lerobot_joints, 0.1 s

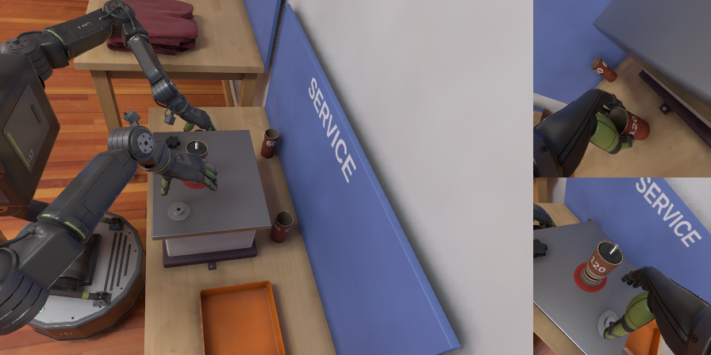R joints 118 47 -101 117 -98 66 -127, 467 -126 291, 0 0 -100, 94 35 0, 96, tips 15 -9 124, 21 101 126, 3 103 126, -13 103 122, -28 100 105. L joints 94 56 -112 116 -134 59 -103, 489 225 92, -1 1 -100, -100 0 1, 47, tips 15 -17 124, 21 -79 125, 4 -79 125, -13 -73 122, -28 -75 109. Torso joints 276. Base. Camera 506 -619 957, 19 60 -77, 98 -11 16
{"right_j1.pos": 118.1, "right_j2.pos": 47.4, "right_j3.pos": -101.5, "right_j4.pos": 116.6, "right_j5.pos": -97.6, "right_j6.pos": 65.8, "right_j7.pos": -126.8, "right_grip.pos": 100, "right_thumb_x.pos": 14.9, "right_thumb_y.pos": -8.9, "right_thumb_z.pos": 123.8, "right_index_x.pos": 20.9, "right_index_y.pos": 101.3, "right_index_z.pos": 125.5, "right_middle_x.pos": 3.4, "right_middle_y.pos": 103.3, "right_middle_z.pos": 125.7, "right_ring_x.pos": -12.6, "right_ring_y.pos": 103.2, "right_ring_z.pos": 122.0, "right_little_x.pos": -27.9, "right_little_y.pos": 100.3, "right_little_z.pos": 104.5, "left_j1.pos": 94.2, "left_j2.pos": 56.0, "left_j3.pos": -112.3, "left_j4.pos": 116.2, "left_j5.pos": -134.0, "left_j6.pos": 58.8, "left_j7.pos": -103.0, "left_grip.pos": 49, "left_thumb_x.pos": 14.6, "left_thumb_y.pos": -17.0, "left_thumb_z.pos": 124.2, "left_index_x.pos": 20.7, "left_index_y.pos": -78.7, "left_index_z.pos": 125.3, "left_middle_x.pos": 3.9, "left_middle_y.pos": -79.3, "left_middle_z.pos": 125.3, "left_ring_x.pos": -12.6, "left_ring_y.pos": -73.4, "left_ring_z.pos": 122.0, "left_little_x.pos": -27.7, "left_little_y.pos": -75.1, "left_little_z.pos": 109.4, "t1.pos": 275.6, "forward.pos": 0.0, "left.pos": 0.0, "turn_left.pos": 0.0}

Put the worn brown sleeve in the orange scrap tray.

{"right_j1.pos": 118.8, "right_j2.pos": 39.7, "right_j3.pos": -99.0, "right_j4.pos": 107.9, "right_j5.pos": -93.8, "right_j6.pos": 67.2, "right_j7.pos": -129.3, "right_grip.pos": 100, "right_thumb_x.pos": 15.0, "right_thumb_y.pos": -10.9, "right_thumb_z.pos": 123.7, "right_index_x.pos": 21.0, "right_index_y.pos": 104.4, "right_index_z.pos": 124.3, "right_middle_x.pos": 3.5, "right_middle_y.pos": 104.0, "right_middle_z.pos": 125.6, "right_ring_x.pos": -12.5, "right_ring_y.pos": 104.9, "right_ring_z.pos": 121.1, "right_little_x.pos": -27.6, "right_little_y.pos": 103.6, "right_little_z.pos": 103.3, "left_j1.pos": 94.2, "left_j2.pos": 56.0, "left_j3.pos": -112.3, "left_j4.pos": 116.2, "left_j5.pos": -134.0, "left_j6.pos": 58.8, "left_j7.pos": -103.0, "left_grip.pos": 34, "left_thumb_x.pos": 15.3, "left_thumb_y.pos": -33.9, "left_thumb_z.pos": 121.2, "left_index_x.pos": 21.1, "left_index_y.pos": -69.5, "left_index_z.pos": 124.4, "left_middle_x.pos": 4.3, "left_middle_y.pos": -72.0, "left_middle_z.pos": 124.0, "left_ring_x.pos": -12.6, "left_ring_y.pos": -73.7, "left_ring_z.pos": 122.0, "left_little_x.pos": -27.6, "left_little_y.pos": -75.5, "left_little_z.pos": 109.4, "t1.pos": 275.6, "forward.pos": -0.1, "left.pos": 0.1, "turn_left.pos": 0.0}
